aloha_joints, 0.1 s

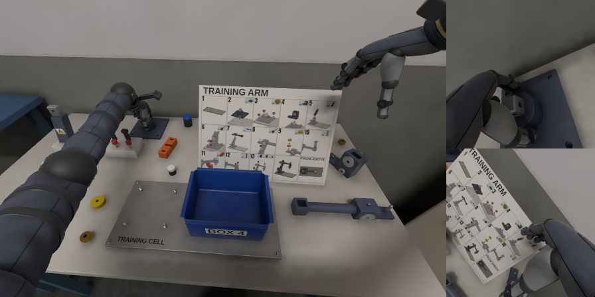R joints 107 63 -70 110 92 -88 28, 491 -261 331, 0 0 -100, 94 34 0, 96, tips 15 -12 123, 21 106 124, 4 106 125, -13 107 122, -28 104 102. L joints 69 21 -37 33 33 -59 16, 783 356 33, 0 0 -100, -97 -24 0, 60, tips 15 -8 124, 24 -82 125, 6 -84 125, -10 -40 67, -22 -39 60. Torso joints 570. Base. Head 2 44. Camera 132 3 525, 71 3 -70, 4 -100 0
[1.210, 0.371, -0.647, 0.574, 0.570, -1.030, 0.280, 0.63, 0.015, -0.008, 0.124, 0.024, -0.082, 0.125, 0.006, -0.084, 0.125, -0.010, -0.040, 0.067, -0.022, -0.039, 0.060, 1.870, 1.107, -1.217, 1.915, 1.606, -1.536, 0.496, 1.00, 0.015, -0.012, 0.123, 0.021, 0.106, 0.124, 0.004, 0.106, 0.125, -0.013, 0.107, 0.122, -0.028, 0.104, 0.102, 0.570, 0.000, 0.000, 0.000, 0.037, 0.773]

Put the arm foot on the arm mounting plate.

[1.210, 0.372, -0.647, 0.576, 0.570, -1.031, 0.280, 0.54, 0.015, -0.013, 0.124, 0.024, -0.078, 0.125, 0.006, -0.080, 0.125, -0.010, -0.040, 0.067, -0.021, -0.039, 0.060, 1.870, 1.108, -1.217, 1.916, 1.606, -1.536, 0.497, 1.00, 0.015, -0.012, 0.123, 0.021, 0.106, 0.124, 0.004, 0.106, 0.125, -0.013, 0.107, 0.122, -0.028, 0.104, 0.102, 0.570, 0.000, 0.000, 0.000, 0.037, 0.773]
